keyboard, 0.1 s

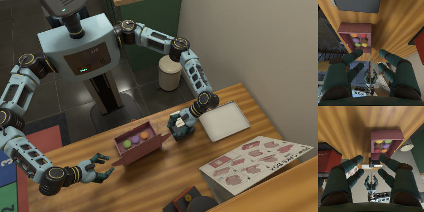R -214 802 125, 55 77 33, -49 -3 87, 34, tips 18 -25 131, 19 25 132, -19 25 131, -19 -25 132. L 87 801 294, -57 76 -30, 49 3 -87, 34, tips 18 25 131, 19 -25 131, -19 -25 132, -19 25 131. Base. Camera 1795, 1 89 46, 100 -2 0

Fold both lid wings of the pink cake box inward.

R> d4 f7 w3 x10 thumb 0 -2 -1 index 0 -2 -2 middle 0 -1 -2 ring 0 2 -2 L> a5 f7 s4 x10
